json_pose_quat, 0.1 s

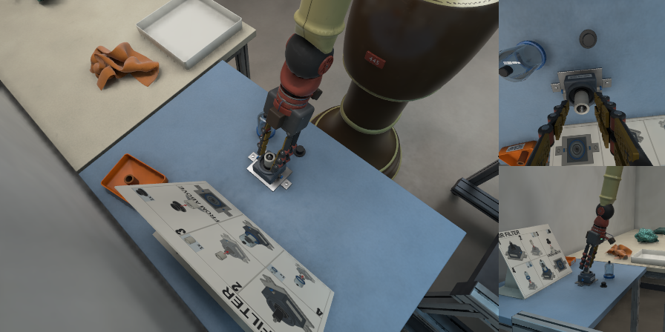R 616 0 88, 33 -1 -94, 2 100 0, 46. Base. Camera 847 224 717, -25 -35 -90, -72 69 -6
{"arm": {"position": [0.616, 0.000, 0.088], "rotation": [0.166, 0.008, 0.986, -0.002], "gripper": 0.046}, "base": [0.000, 0.000, 0.000]}

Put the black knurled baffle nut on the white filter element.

{"arm": {"position": [0.616, 0.000, 0.115], "rotation": [0.158, -0.023, 0.987, -0.001]}}
